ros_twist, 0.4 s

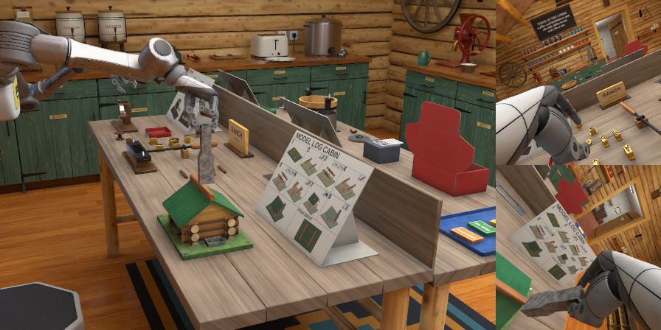R 600 -706 350, -2 -40 -92, 99 -11 3, 10, tips 15 32 134, 17 68 135, 7 49 67, -11 46 60. L 582 348 274, 33 -24 -91, -94 -5 -33, 20, tips 14 -25 134, 17 -76 135, 7 -47 80, -11 -44 71. Base. Camera 168 -2076 729, 36 88 -32, 93 -38 0

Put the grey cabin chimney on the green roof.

right_twist: {linear: {x: 0.022, y: -0.096, z: -0.199}, angular: {x: 0.01, y: 0.00, z: 0.24}}
right_gripper: {position: 0.000}
right_thumb: {thumb_x: 0.000, thumb_y: 0.000, thumb_z: 0.000}
right_index: {index_x: 0.000, index_y: 0.000, index_z: 0.000}
right_middle: {middle_x: 0.000, middle_y: 0.000, middle_z: 0.000}
right_ring: {ring_x: 0.000, ring_y: 0.000, ring_z: 0.000}
left_twist: {linear: {x: 0.000, y: -0.001, z: 0.000}, angular: {x: 0.00, y: 0.00, z: 0.00}}
left_gripper: {position: 0.020}
left_thumb: {thumb_x: 0.000, thumb_y: 0.000, thumb_z: 0.000}
left_index: {index_x: 0.000, index_y: 0.000, index_z: 0.000}
left_middle: {middle_x: 0.000, middle_y: 0.000, middle_z: 0.000}
left_ring: {ring_x: 0.000, ring_y: 0.000, ring_z: 0.000}
cmd_vel: {linear: {x: 0.000, y: 0.000}, angular: {z: 0.000}}
